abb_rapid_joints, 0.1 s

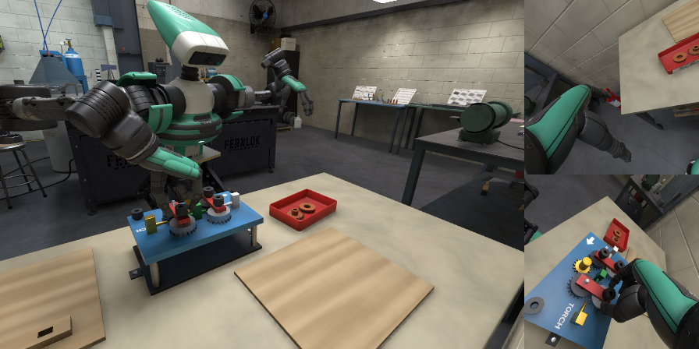R joints 133 84 -120 88 127 -80 -68, 456 -418 136, 0 -1 -100, 35 94 0, 17, tips 15 24 124, 15 70 125, 7 43 74, -10 40 66, -21 39 60. L joints 90 77 -44 139 85 -97 57, 379 228 252, 1 0 -100, -100 0 -1, 96, tips 15 12 123, 21 -106 124, 4 -106 125, -13 -107 122, -28 -104 102. Torso joints 227. Base. Camera 822 -707 383, -49 79 -36, 84 54 3
T_ROB_R: MoveAbsJ [133.4,84.1,-120.5,88.1,127.0,-79.8,-68.2], vmax, fine, tool0;
T_ROB_R: g_MoveTo 17.0;
T_ROB_R: Set_thumb [15.5,24.3,124.5];
T_ROB_R: Set_index [15.2,69.6,125.3];
T_ROB_R: Set_middle [6.7,43.0,73.5];
T_ROB_R: Set_ring [-9.7,39.9,65.7];
T_ROB_R: Set_little [-21.4,39.3,59.5];
T_ROB_L: MoveAbsJ [90.1,77.3,-44.1,138.9,84.8,-97.4,57.4], vmax, fine, tool0;
T_ROB_L: g_MoveTo 96.0;
T_ROB_L: Set_thumb [15.0,12.0,123.1];
T_ROB_L: Set_index [21.1,-105.7,124.2];
T_ROB_L: Set_middle [4.0,-106.2,125.3];
T_ROB_L: Set_ring [-12.6,-106.9,121.5];
T_ROB_L: Set_little [-28.2,-104.4,102.2];
Set_torso [227.3];
Set_base [0.0,0.0,0.0];

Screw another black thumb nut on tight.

T_ROB_R: MoveAbsJ [126.9,73.1,-118.9,75.6,135.0,-93.9,-94.1], vmax, fine, tool0;
T_ROB_R: g_MoveTo 16.8;
T_ROB_R: Set_thumb [15.7,23.9,124.5];
T_ROB_R: Set_index [15.1,69.7,125.3];
T_ROB_R: Set_middle [6.3,43.1,73.4];
T_ROB_R: Set_ring [-9.7,39.9,66.2];
T_ROB_R: Set_little [-21.2,39.3,59.6];
T_ROB_L: MoveAbsJ [90.1,77.3,-44.1,138.8,84.8,-97.4,57.3], vmax, fine, tool0;
